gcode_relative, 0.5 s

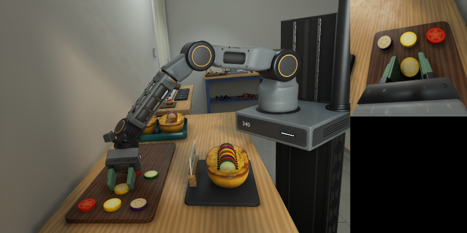R 690 -64 887, 51 66 -54, 79 -61 0, 45. Base. Camera 902 586 1253, -52 -81 -27, -82 56 -10

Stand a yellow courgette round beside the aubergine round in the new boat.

G91 G1 X-16.9 Y-14.3 Z33.7 A-7.1 B5.5 C-0.4 S41.1
